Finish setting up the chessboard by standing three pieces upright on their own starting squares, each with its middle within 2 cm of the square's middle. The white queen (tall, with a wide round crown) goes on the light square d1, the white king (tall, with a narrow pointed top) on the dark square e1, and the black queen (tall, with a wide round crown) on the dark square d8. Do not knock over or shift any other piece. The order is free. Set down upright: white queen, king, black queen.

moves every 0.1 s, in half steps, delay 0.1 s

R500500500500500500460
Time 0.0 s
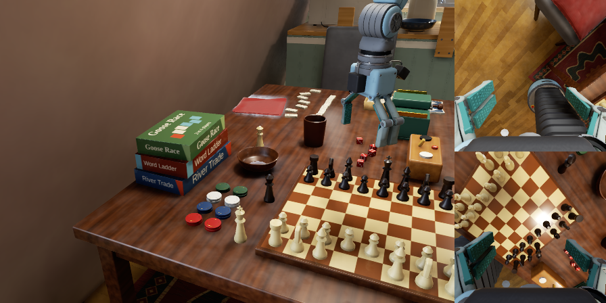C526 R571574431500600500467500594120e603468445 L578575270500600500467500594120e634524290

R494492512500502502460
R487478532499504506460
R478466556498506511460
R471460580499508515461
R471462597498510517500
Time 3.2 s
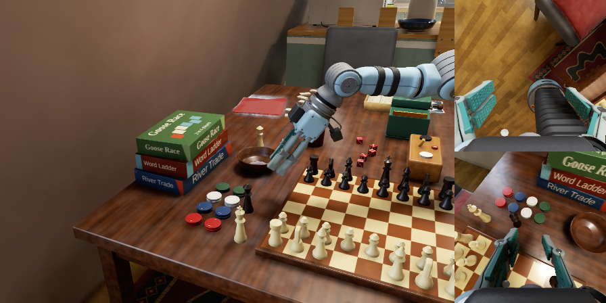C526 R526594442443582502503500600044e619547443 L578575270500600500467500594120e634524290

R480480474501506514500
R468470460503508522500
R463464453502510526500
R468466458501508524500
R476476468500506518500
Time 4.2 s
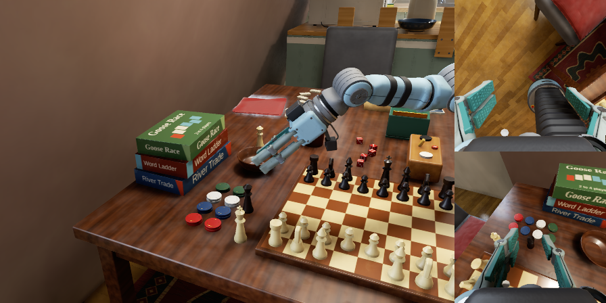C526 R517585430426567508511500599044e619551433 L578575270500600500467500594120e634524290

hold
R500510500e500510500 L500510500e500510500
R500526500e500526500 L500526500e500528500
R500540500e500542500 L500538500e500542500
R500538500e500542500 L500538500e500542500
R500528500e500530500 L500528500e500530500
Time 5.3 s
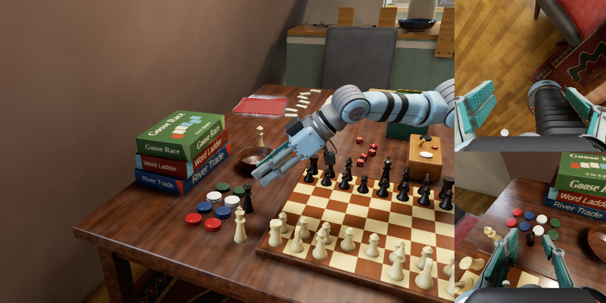C526 R517594430426567508511500599044e619560433 L578583270500600500467500594120e634532290

R498504498
R490516500
R480530502
R470544505
R466548504
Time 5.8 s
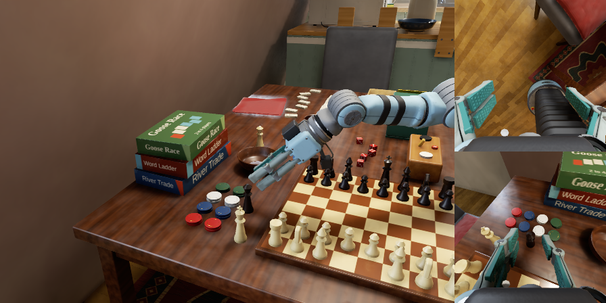C526 R514598430426567508511500599044e617559431 L578583270500600500467500594120e634532290

R472542502
R482530500
R490520500
R494512501
R498506500
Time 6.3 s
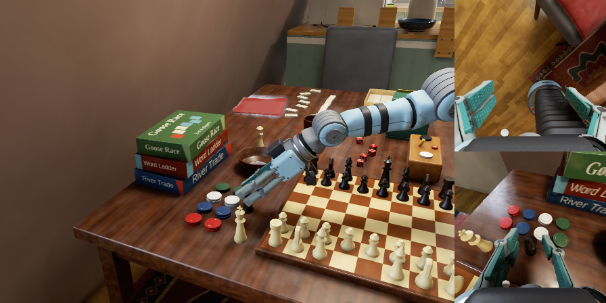C526 R508608431426567508511500599044e608552424 L577583270500600500467500594120e634533290

hold
hold
R500500500500500500465
hold
hold
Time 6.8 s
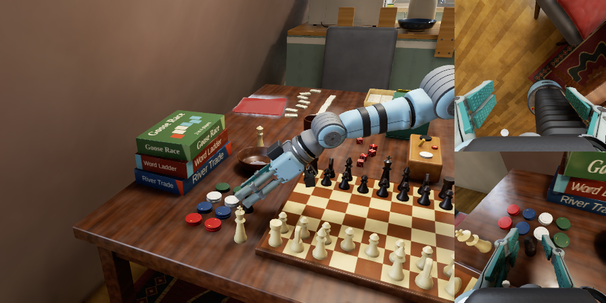C526 R507608431426567508511500599040e607550424 L578583270500600500467500594120e634532290

hold
hold
hold
R502500500
hold
hold
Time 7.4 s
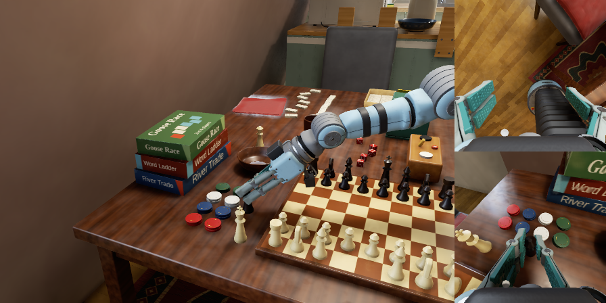C526 R507608431426567508511500599016e607550424 L578583270500600500467500594120e634532290

R500498500
R500490500
R500480502
R507462503500502500500
R515452505500504500500
R529456512500506502500
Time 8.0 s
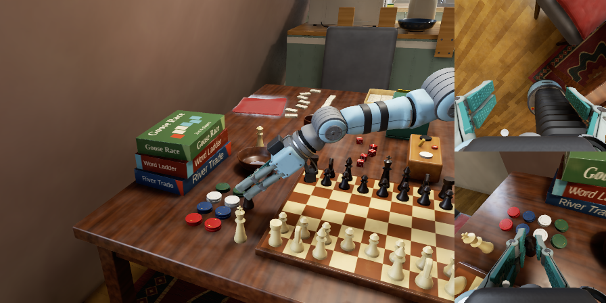C526 R508604431427567509512500599016e609553426 L577583270500600500467500594120e634532290

R544466515500508502500
R559476517500512500500
R572480521500514500500
R581480525502516500500
R590478527500518498500
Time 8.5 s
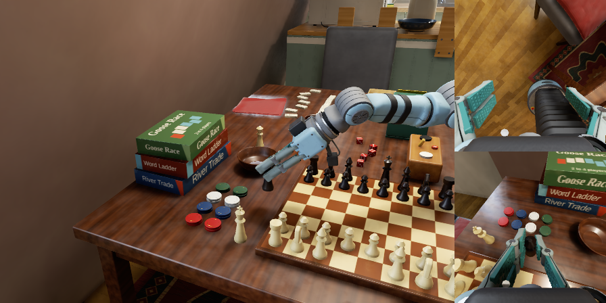C526 R521595435427567516521500598016e623561436 L578583270500600500467500594120e634532290

R594478528500520498500
R597478529502520498500
R597478529502520498500
R593478530502522498500
R595478530502522498500
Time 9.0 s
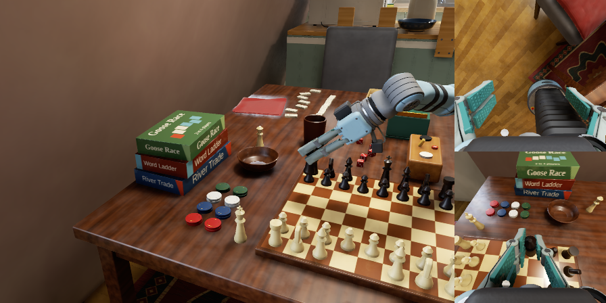C526 R547588442430566527537500593016e640562453 L578583270500600500467500594120e634532290

R595478530502520498500
R597476529500522498500
R595480530500522498500
R584498528502520498500
R571518525502518498500
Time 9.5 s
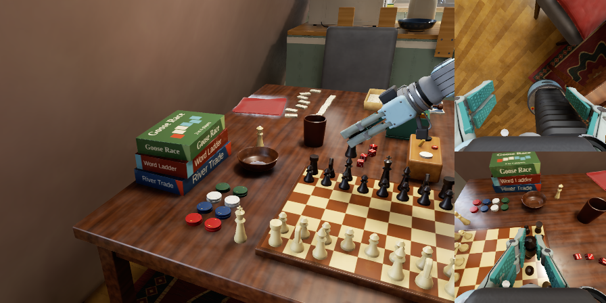C526 R574582449436566539553501585016e651548471 L578583270500600500467500594120e634532290

R547534516
R520540506
R504528501502502498500
hold
hold
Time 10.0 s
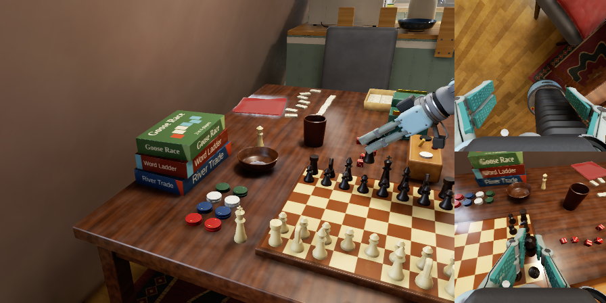C526 R584589452440567545559500580016e659550470 L578583270500600500467500594120e634532290

hold
R500514500
R500530500
R500542500498500500500
R500544498
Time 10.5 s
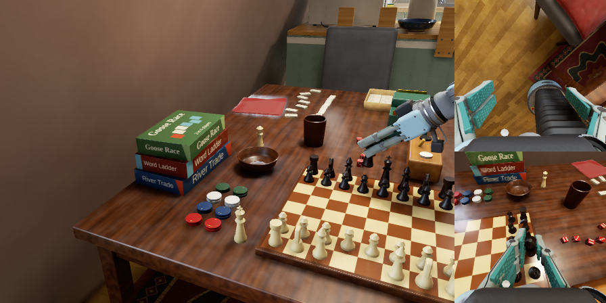C526 R584592452441567545560499580016e661553468 L578583270500600500467500594120e634532290

R502540498
R502530498
R502522500
R500514500498498500500
hold
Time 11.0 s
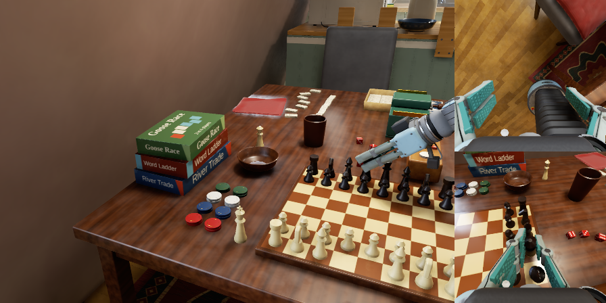C526 R584602452441567544560500580016e666559462 L578583270500600500467500594120e634532290

hold
hold
R502500500
R502502500
R500504500
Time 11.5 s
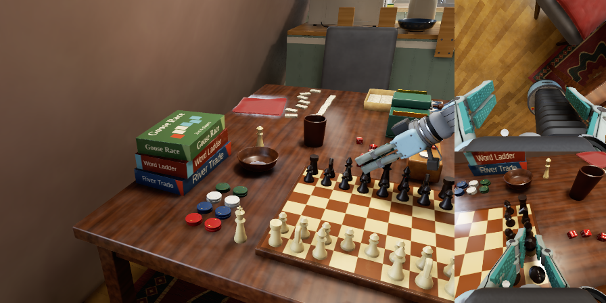C526 R584603452440567543559501581016e667559462 L578583270500600500467500594120e634532290

R500504500
R500504500
R500504500
R500504500
R502504500
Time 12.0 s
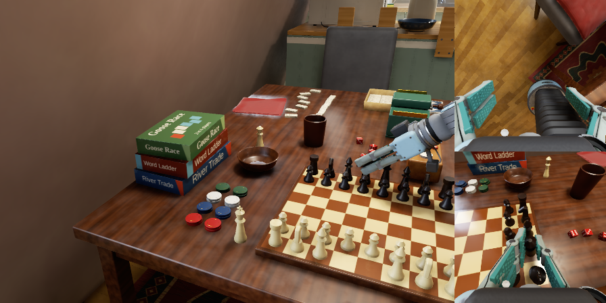C526 R584604452440567543559500581016e667560461 L578583270500600500467500594120e634532290

R500500500
hold
R500500500
hold
hold
hold
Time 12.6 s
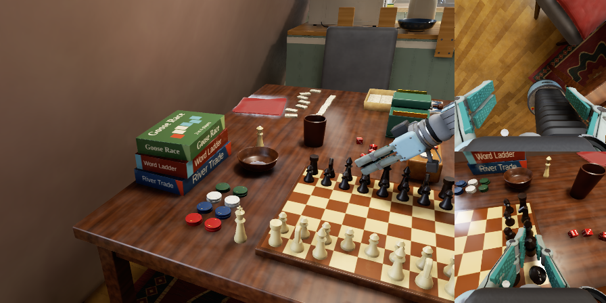C526 R584604452440567543559501581016e667560461 L578583270500600500467500594120e634532290

R500500500500500500514
hold
hold
hold
R502498500
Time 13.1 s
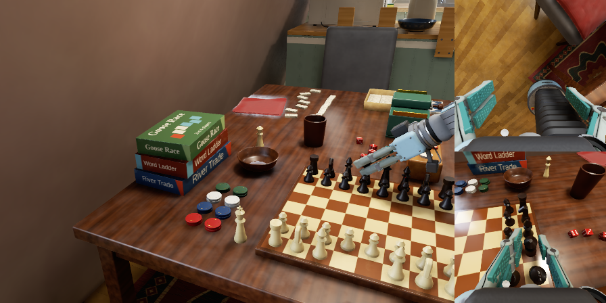C526 R584604452440567543559501581031e667560461 L578583270500600500467500594120e634532290

R500488500
R500476500
R496454501
R491436504
R458444516
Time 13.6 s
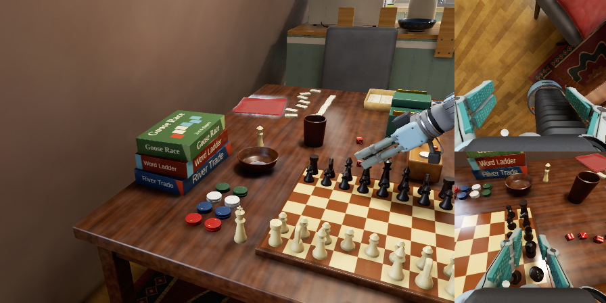C526 R583597452440567543559501581031e665556465 L578583270500600500467500594120e634532290

R425460529502502500513
R404476538
R401482543
R405478550500500502500
R410470555
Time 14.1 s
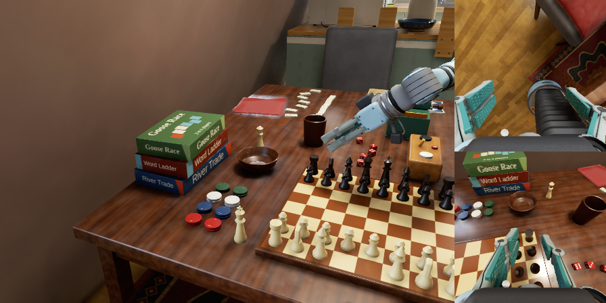C526 R562588461441568544560499580044e647549469 L577583270500600500467500594120e634533290

R415464558
R422458561
R429452567
R436448572
R443444574501502504500
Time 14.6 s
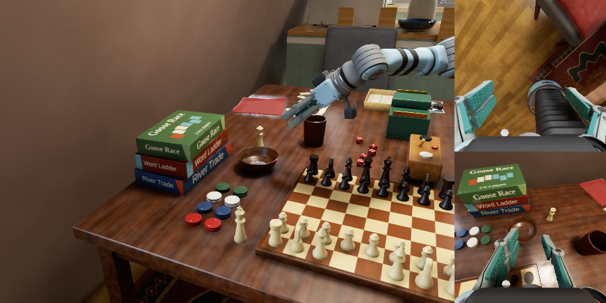C526 R540578478441568544560500580044e634543468 L577583270500600500467500594120e634533290

R452440579
R461438583
R470436587502500502500
R482436590
R491442588
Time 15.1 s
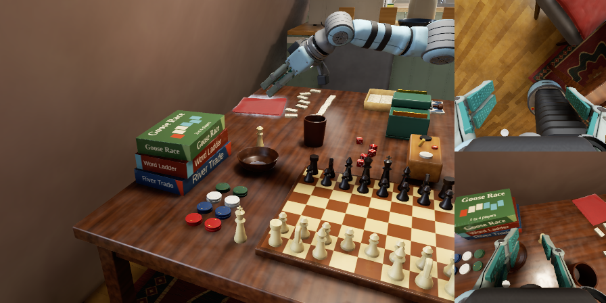C526 R529563500441568544560500580044e623534467 L578583270500600500467500594120e634533290

R500454572
R504468554
R503482530
R500494510502502502500
R500498502
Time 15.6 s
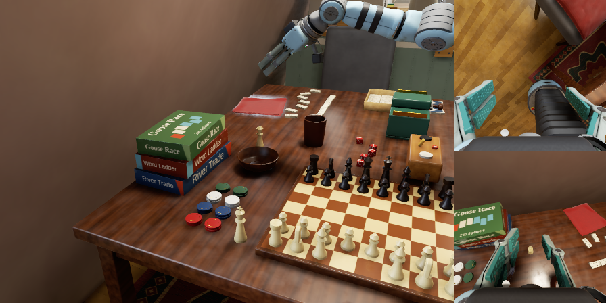C526 R529554514441568544560500580044e619526467 L578583270500600500467500594120e634533290

hold
hold
R500506500 L500506500
R500516500e500518500 L500516500e500516500
R500530500e500532500 L500528500e500534500
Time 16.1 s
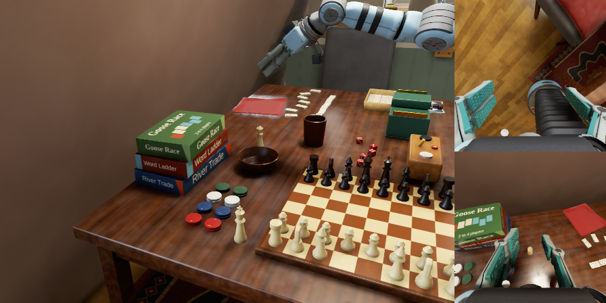C526 R529555515441567545561500580044e619526467 L578584270500600500467500594120e634532290

R500540498e500544502 L500540500e500544500
R500548500e502546500 L500548500e500546500
R500554500e502548500 L500554500e500546500
R500548500e502546500 L500548500e500544500
R502544500e502544500 L500546500e500544500
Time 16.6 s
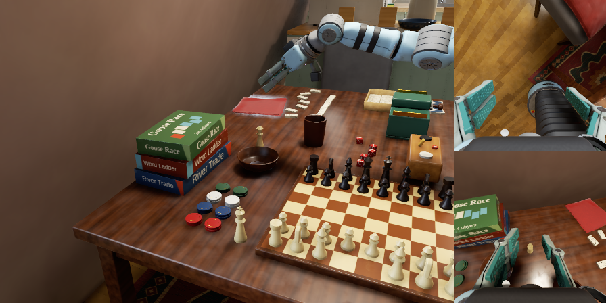C526 R529568515441567545561500580044e619537467 L578597270500600500467500594120e634543290

R502542500e500544500 L502544500e500544500
R500540500e500542500 L502540500e500542500
R500536500e500540500 L500536500e500540500
R500540500e500542500 L500540500e500540500
R500540500e500542500 L500540500e500542500
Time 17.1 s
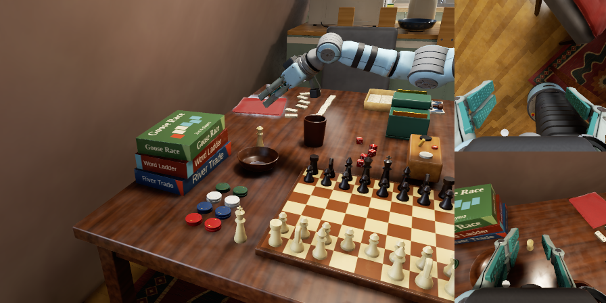C526 R529579515441567545561500580044e619548467 L577608270500600500467500594120e634555290

R500540498e500544500 L502542500e500542500
R502540500e502542502 L500542498e500542500
R502542500e502542502 L500542498e500542500
R500542500e500544500 L500540500e500544500
R500530500e498540500 L500530500e500542500
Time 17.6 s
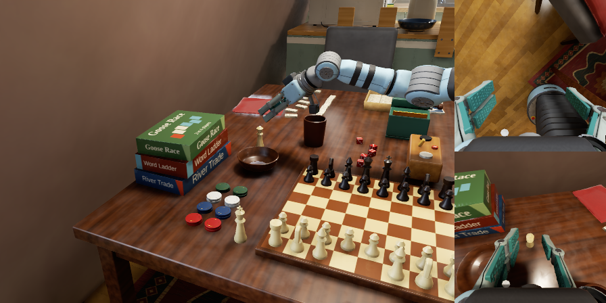C526 R529590514441567545561500580044e619560467 L578620270500600500467500594120e634566290

R500520500e500528500 L500520500e500530500
L500508500
hold
hold
hold
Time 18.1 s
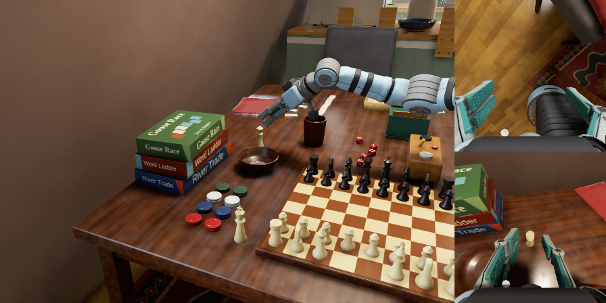C526 R529594515441567545561500579044e619566467 L577623270500600500467500594120e634572290

R500502500502500502500
R493508506506500507500
R486514511509500514500
R477520517516500523500
R472526523521502528500
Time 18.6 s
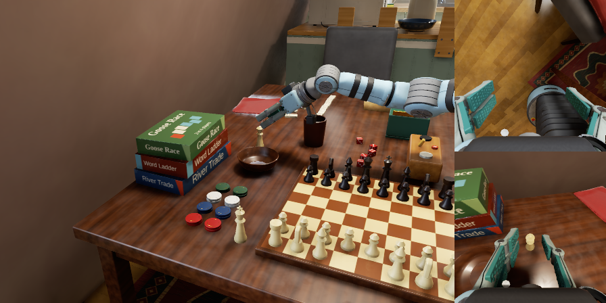C526 R527596516436560549561500579044e619567467 L578623270500600500467500594120e634572290

R472532523523500528500
R476538520520500526500
R484542510514500517500
R492538502508500508500
R498528498
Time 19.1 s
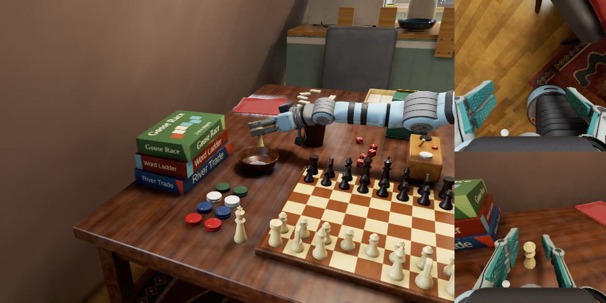C526 R521605521427538556561500579044e617574461 L577623270500600500467500594120e634572290

R501520496500500500500
hold
R502504500
hold
R500500500500500500465
